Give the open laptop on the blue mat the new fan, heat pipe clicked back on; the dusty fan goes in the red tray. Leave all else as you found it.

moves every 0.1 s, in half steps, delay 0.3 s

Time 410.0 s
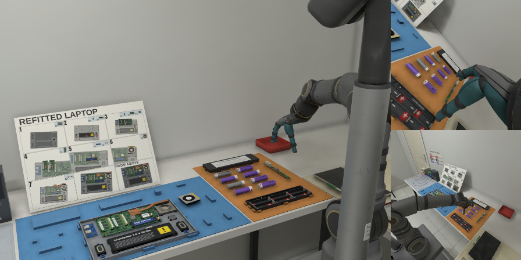C519 R566613547500600500451500587081t513490603i518589604m503590605e589553449

hold
B505501499
B517504497
R498502504 B532507495
B545510493
B551512491
B551512491
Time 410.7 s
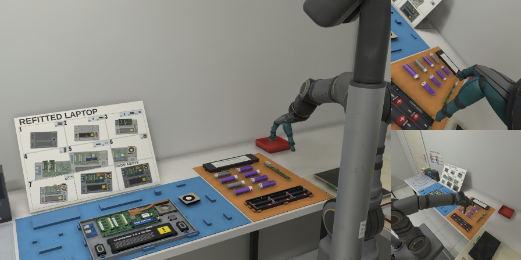C519 R564613550500600500452500588081t513490603i518589604m503590605e587553451

B544510492
B532507494
B516503497
hold
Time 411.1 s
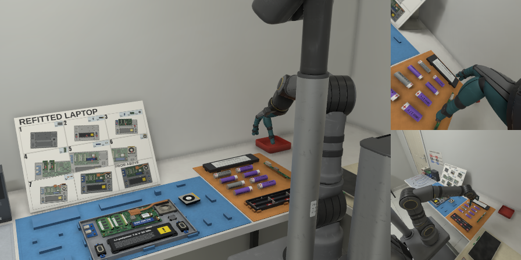C519 R550613570500600500454500589081t513490603i518589604m503590605e570553471

hold
hold
hold
hold
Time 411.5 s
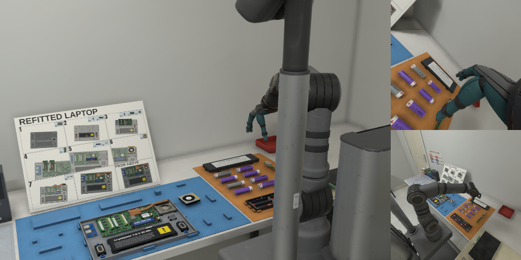C519 R548613573500600500455500589081t513490603i518589604m503590605e568553474

Rm500498500
Ri498500500m500483498
Ri496500500m500460486
Ri496500500m501452466
Ri497500500m502466461
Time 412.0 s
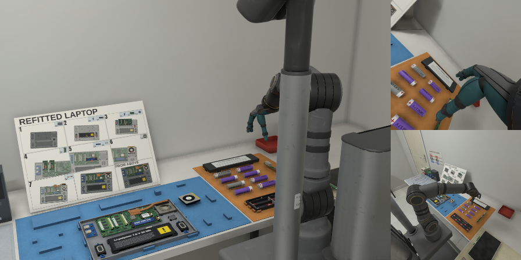C519 R549613573500600500455500589081t513490603i518589604m503589605e568553474

Rm502486471
Rm501497487
hold
Rt500501500i500499500
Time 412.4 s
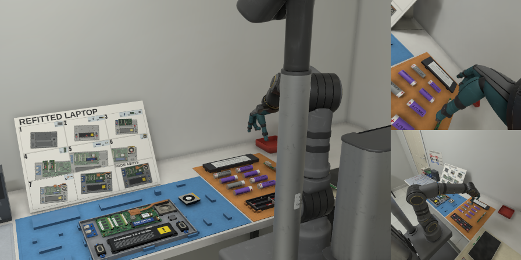C519 R548613573500600500455500589062t513490603i514589604m504540576e568553474

R486502499t500506501i500494501
R465508496500498500500t500509499i499489497
R431516490500496500500t500512494i500485489
R401524484500492500500t500513488i500487487
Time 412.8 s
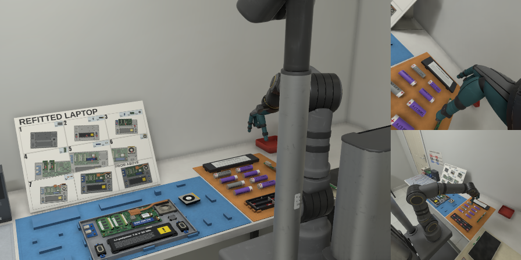C519 R548613573500600500455500589058t513491604i513586604m505537563e568553474

R371530478500490500500t500511488i501490490
R352536470500490500500t501511492i501490496
R342538461500488500500t501511496i501490499
R339540452500488500500t501510499i501488500
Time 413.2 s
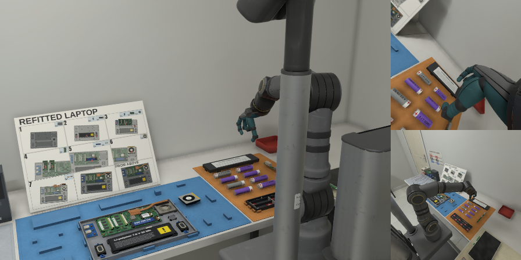C519 R537616571500600500452500588035t513506596i513570594m505537563e567552474

R342540440500488503500t501511499i501495500
R347542430500488503500i500495500
R354542416500488503500
R362542404500488500500t499498500
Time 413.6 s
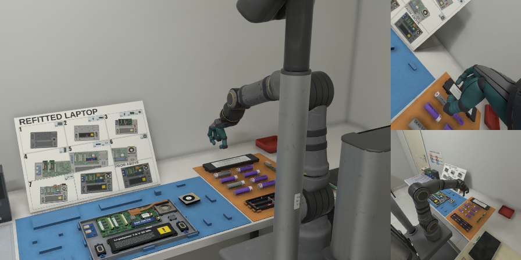C519 R511622564501600500447501585017t514518591i514557592m505537563e563553477

R372540391500488500500t499497499i501495498m500500498
R385540379498488501500t500499500i500499500m500500499
R395540372500488503500i500499500
R402540371500490503500t501505499i501497499m500500499
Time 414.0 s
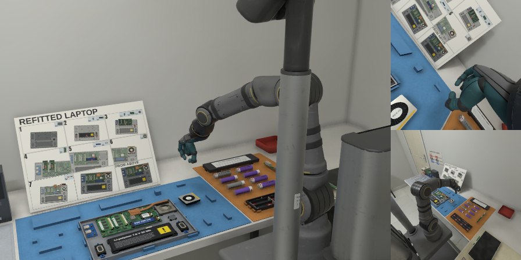C519 R487629550501600500441500581010t514523590i515554592m505537563e558553480

R415544383498490501500t500502500i500501500m500500501
R432548403498492501500t500502500
R453552435
R473552462
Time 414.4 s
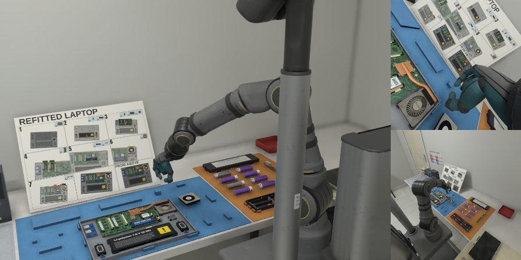C519 R469636529501600500436500576007t515524590i515551591m505537561e553554480

R489540483
hold
R500508500
hold
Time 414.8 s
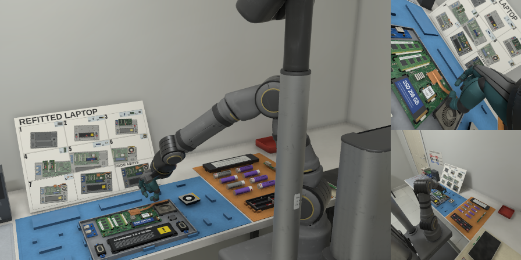C519 R462645518500600500433500575007t515525590i515553591m505536562e546556481

hold
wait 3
R503498503
hold
hold
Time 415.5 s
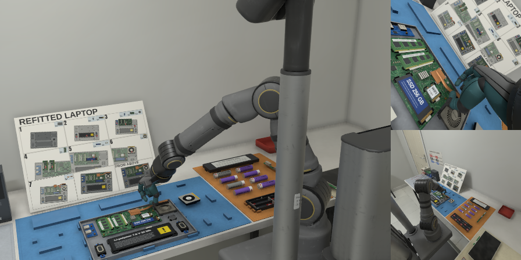C519 R461647517500600500433500575007t515525590i515553591m505537562e544557482

hold
R495512504
R490522503
R490530503
R491528502
R498520501
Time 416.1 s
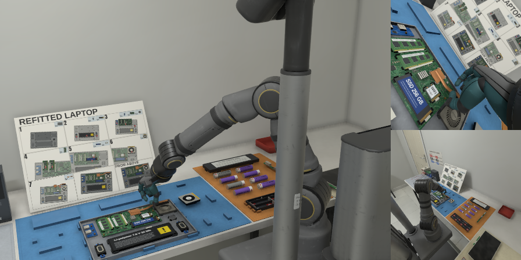C519 R461647517500600500433500575007t515525590i515553591m505537562e544557482

hold
R501504502
hold
hold
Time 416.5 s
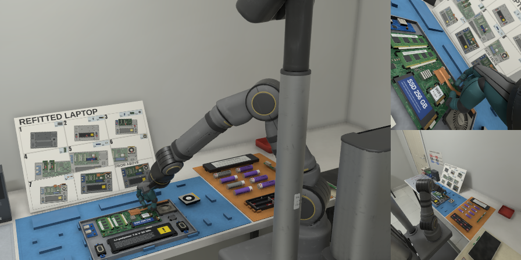C519 R460651518500600500433500575007t515525590i515553591m505537562e540558483

Rt500502500i500498500
Rt500504500i500495500
hold
Rt500503500i501495500
Ri501495500
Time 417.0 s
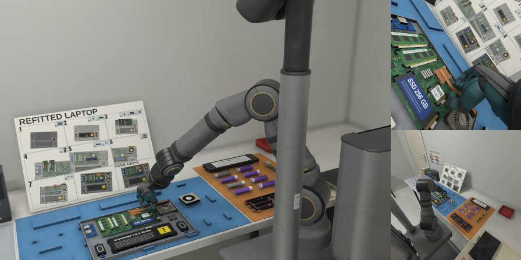C519 R460652518500600500434500575007t515525590i515553591m505537562e540558483

Rt500502500i501495500
Rt500503500i500501500
Rt500501499i500498498
Rt500502498i500496498m500500498
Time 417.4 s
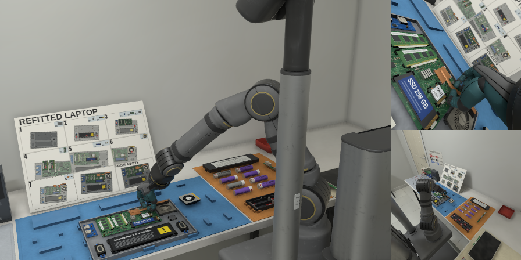C519 R460652518500600500433500575000t515529590i516548592m505537562e540558483

Rt501503498i501495498m500500497
hold
Rm500500498
Rm500500498
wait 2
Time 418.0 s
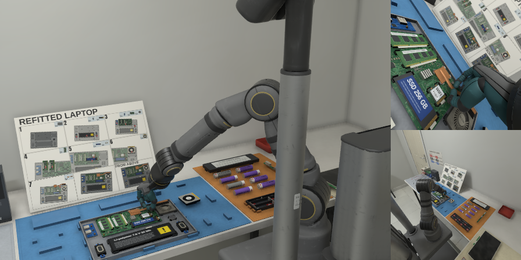C519 R460652518500600500434500575000t515530590i516546591m506537559e540558483

R504498502
R505496503
R507494505
R508492506t500502499
R508490506
R506488508t499504498i500494497m500500499
R505484506i501493496
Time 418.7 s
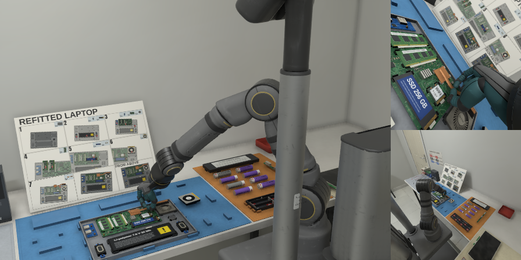C519 R460652518500600500433500575000t516531590i516546592m506537558e540558483

R504482505t500505498m500500498
R501480502t500506497i501493496
R500480500
R500484500t500508497i501492496m500501499
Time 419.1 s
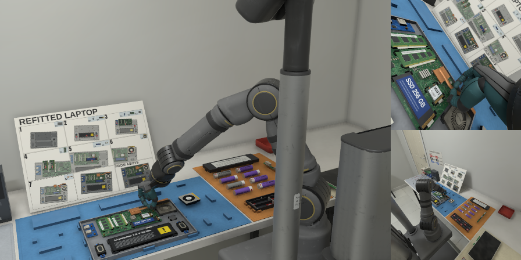C519 R461650519500600500433500575000t515530590i516546592m506537557e542558483

hold
Rt501509496i502491495m500501498
hold
hold
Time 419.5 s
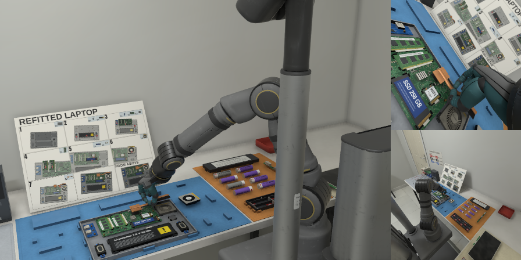C519 R461648518500600500433500575000t515530590i516546592m506537556e543557482

R506488513
R513478528
R526480562494500500500
R539488593492498499500
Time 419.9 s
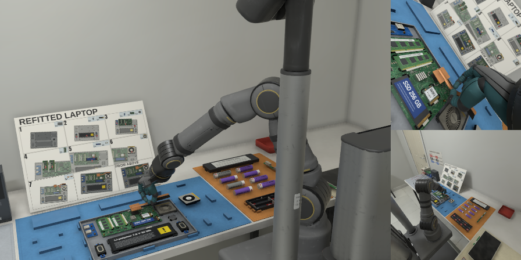C519 R461647518500600500433500575000t515530591i516545592m506538554e543557482

R549498618490498501500
R553500628488498502500
R551504619490498501500
R542506603490498501500
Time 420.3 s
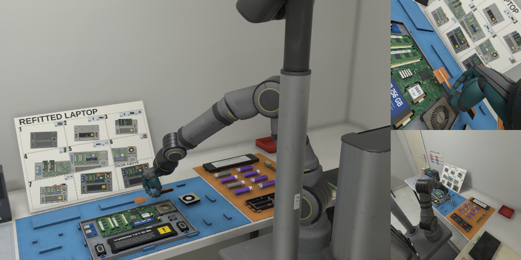C519 R464644526501600497433502575000t515530591i516545592m506538554e545557484

R530518569
R518526540
R509528516
R502524506
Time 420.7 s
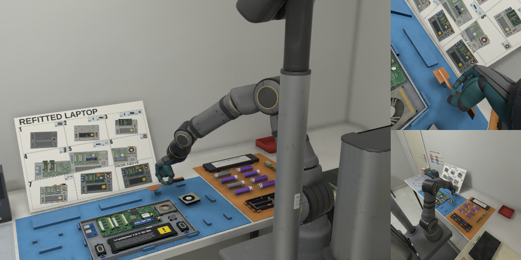C519 R472645546500600491433507574000t515530591i516545592m506538554e548558493

R501516502
hold
hold
hold
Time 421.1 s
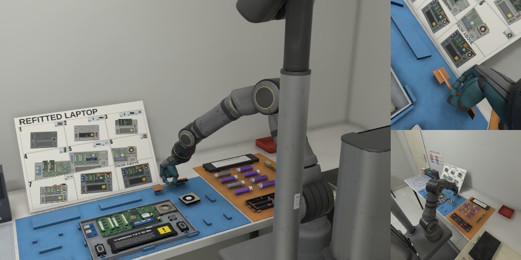C519 R474649550500599490432508573000t515530591i516545592m506538554e547560498

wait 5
Rt500505497i501495497m500500499
Rt499500500i500499500m500500499
Rt500499500i500501500m500500501
Rt500498500i500502500m500500501
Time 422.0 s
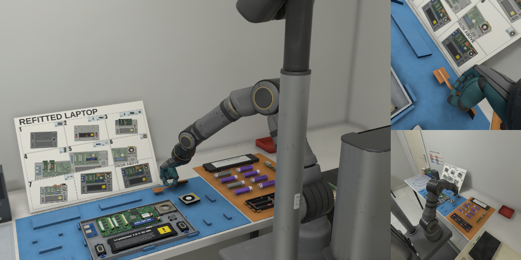C519 R474650551500599490432508573000t515530591i516545592m506538554e547561498

Rt501497500i500503500
Rt500496500i499506500m500500501
Rt500496500i499507500m500499504
Ri499505499m500499506
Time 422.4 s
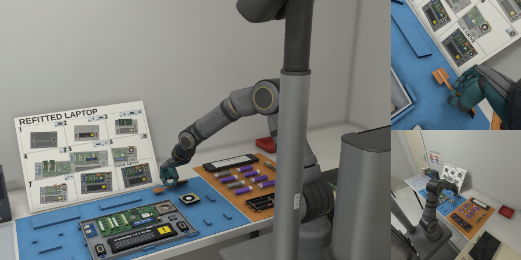C519 R474650551500599490432508573001t515529591i516547592m506538554e547561498

Rm500499506
hold
R500492500m500500502
R502480499t500500499m500500502
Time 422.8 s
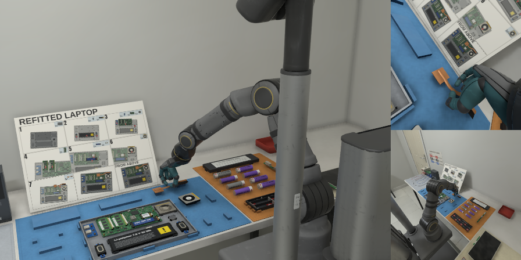C519 R474650551500599490432508573008t515525591i515553592m506537559e547561498

R502466499
R501456502t500501500
R501462502
R501474502
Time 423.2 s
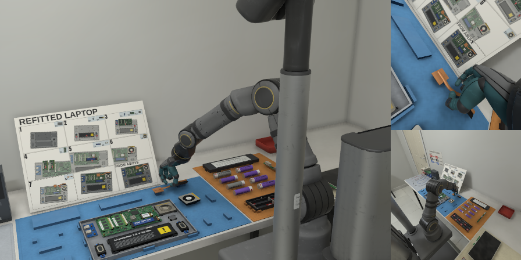C519 R474649550500599490432508573008t515524590i515554591m506536562e547560497

hold
R500496500
hold
hold
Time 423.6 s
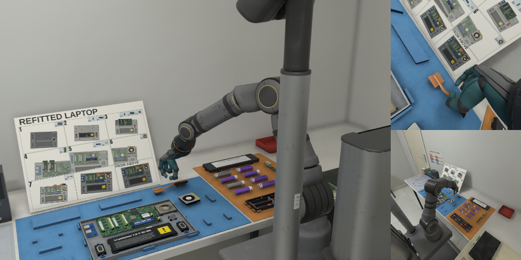C519 R474643550500599490432508573008t515525591i515554591m506536563e549559496

Rt500499501i500501502
Rt500494507i499508509m499501510
Rt499481513i500521514m498509527
Rt500471512i501529510m498534539
Rt498471506i504525504m499550532
Ri504514499m500540516
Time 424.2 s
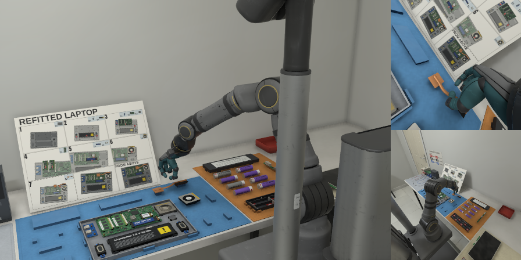C519 R474643550500599490432508573010t515524593i514556595m505536565e549559495

Ri503506499m500524502
Rm500510499
Ri500501500
R500498494500502500500t500508501i500492501m500493500
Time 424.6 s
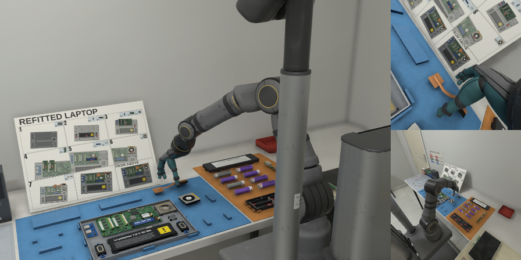C519 R474643550500599490432508573078t513492604i517587605m503579606e549559495

R500498479503506500500t500514501i500488501m500487500
R500498456504512499500i500488500m500488500
R499496430507518499500t500505500i500496500m500495500
R498496408508524501500
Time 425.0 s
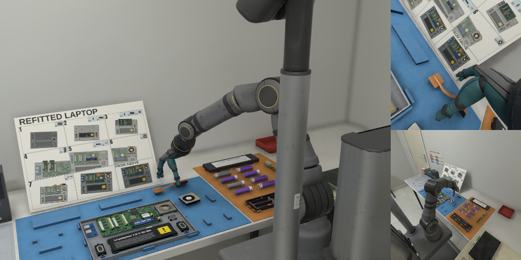C519 R474643550500599490432508573081t513492604i518587605m503587605e549559495

R497494390510528499500t500506500i500496500m500497500
R497494388510528499500t500502500i500498500m500498500
R498496395510528499500t500503500
R500504416508524501500t500499500i500499500
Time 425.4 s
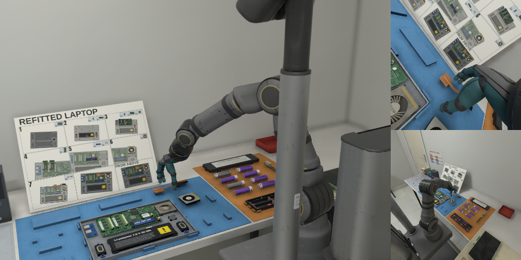C519 R473643540500600493439505579062t513502605i518577605m503576605e549556487

R499514443506516500500i500499500
R499520467
hold
R500508494500502500500
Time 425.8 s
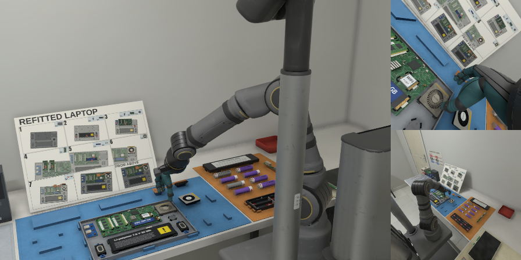C519 R473642523500600499452501588057t513506605i518575605m503574605e551554479

hold
R501500502
hold
hold
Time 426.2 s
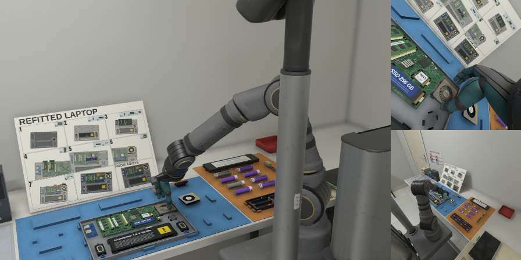C519 R473645518499600500455499589057t513505605i518574605m503574605e550554478

hold
hold
R501500504
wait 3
R500512500
R502522499
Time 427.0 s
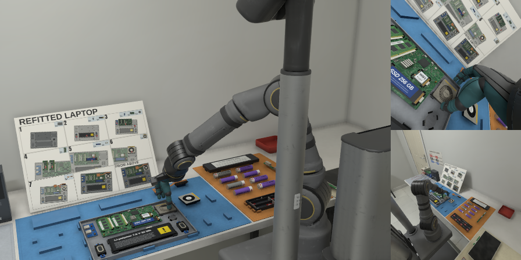C519 R473645519499600500456499590057t513505605i518574605m503574605e550554478

R502530499
R502528499
R500520503
R500512506
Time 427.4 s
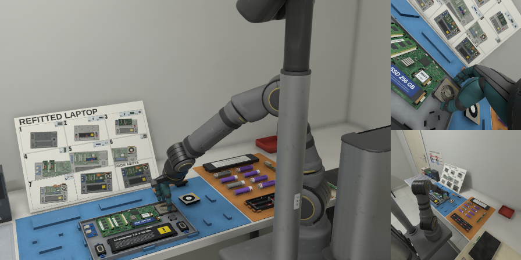C519 R473647518499600501456499590057t513505605i518574605m503574605e549555479

hold
hold
hold
Rt500502500i500497500m500498501
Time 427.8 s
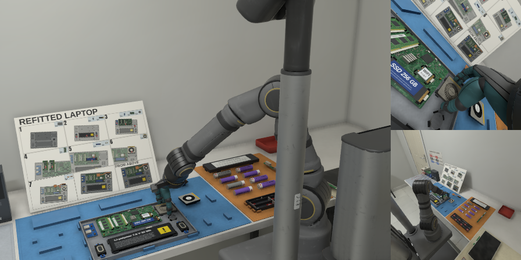C519 R473650519499600501456499590056t513505605i518574605m504572605e547555480

Rt500505500i500495500m500495501
Ri500495500
R501504502i500495500m500495500
Rt500505500i500500499m500495500
Rt500503500i500499500m500499500
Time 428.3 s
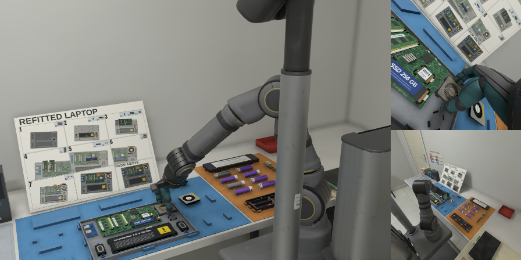C519 R473650519499600501456499590054t513505605i518571605m504571605e547555480

Rt500507500i500496500m500498500
Rt500509499i500494500
Rm500496500
Ri500494500
Rt500508500
